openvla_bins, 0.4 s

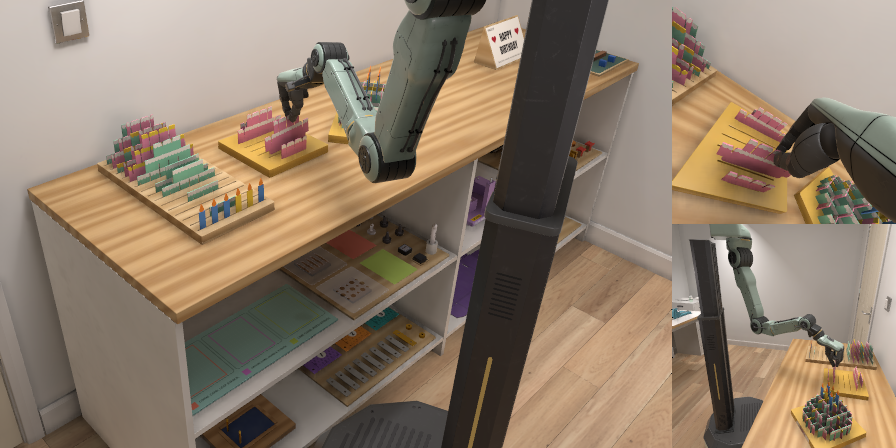R -119 -289 1831, -9 71 69, -55 -62 56, 0, tips 20 47 148, 23 62 150, 8 54 76, -14 52 67. Base. Camera 914, 4 -83 -56

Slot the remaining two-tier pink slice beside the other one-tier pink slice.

128 130 130 130 128 128 0 128 128 128 128 128 128 128 128 128 128 128 128 128 128 128
